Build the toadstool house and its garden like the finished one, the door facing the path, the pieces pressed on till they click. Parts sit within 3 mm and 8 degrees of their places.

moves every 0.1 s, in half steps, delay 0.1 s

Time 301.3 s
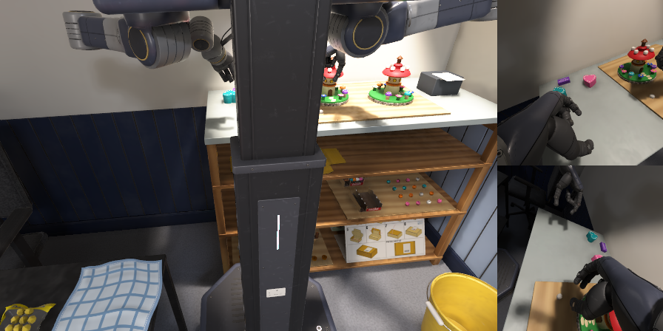C533 R568571498500600498409501540024t515527624i524566626m506566626r490540566l479539559e631508425 L493572486543590500499500400032t515486625i515420626m507457574r490460566l478461560e392522455

hold
hold
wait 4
Rt500499500i500502500
Rt500491502i499511502m499492494
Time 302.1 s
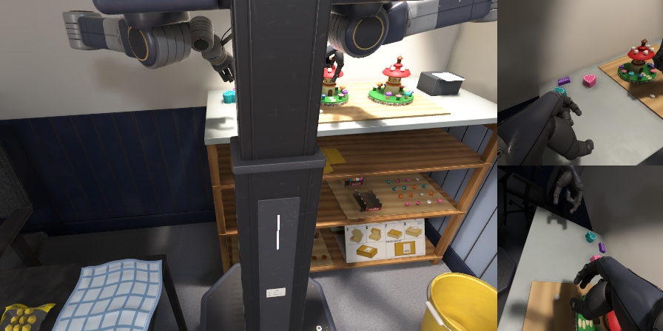C533 R568572499500600500408500540024t515527624i524566626m506566626r490540566l479539559e631509425 L493572486543590500499500400032t515486625i515420626m507457574r490460566l478461560e392522455

Rt500477502i496525502m499479476
Rt500467500i494533499m500477459
Rt501469497i495528496m501487459
Ri495516496m501496476
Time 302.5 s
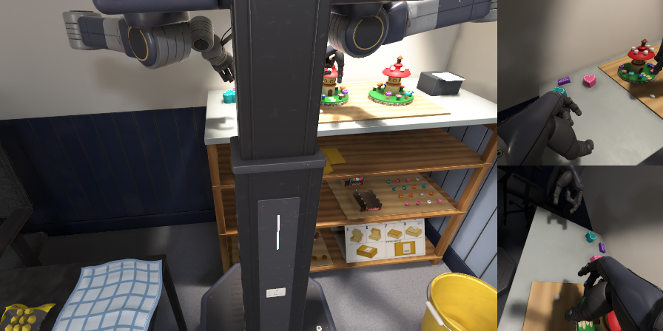C533 R568572499500600500408500540053t515501626i519596627m505543594r490540566l479539559e631509425 L493572486543590500499500400032t515486625i515420626m507457574r490460566l478461560e392522455

Rm501499491
Rt500497499m500500495
Rm500501496
Rt500508501i500492501
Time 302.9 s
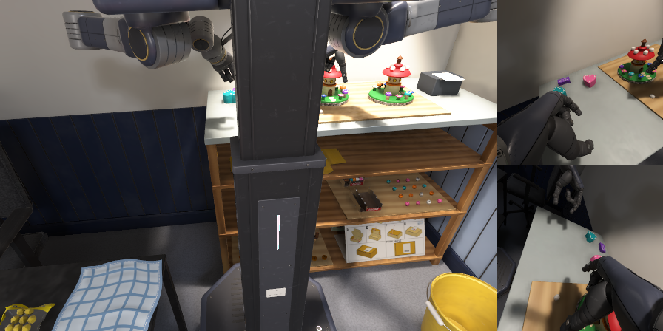C533 R568572499500600500408500540071t515488623i515606624m506542576r490540566l479539559e631509425 L493572486543590500499500400032t515486625i515420626m507457574r490460566l478461560e392522455

R501496497t500515501i500484501
R501492497t500515499i500484497
R499490498t500512494i500486490
R498492497t500511487i501487483
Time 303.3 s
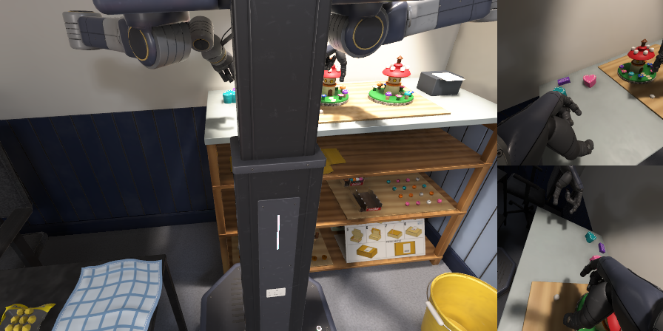C533 R568571499500600500408500540048t515503624i515589623m506543574r490540566l479539559e631509425 L493572486543590500499500400032t515486625i515420626m507457574r490460566l478461560e392522455

R498494497t501511484i501489486
R499500498502502499500t501511487i501490492
R499506498502504499500t501513493i501490498
R499512498500504500500i500495500
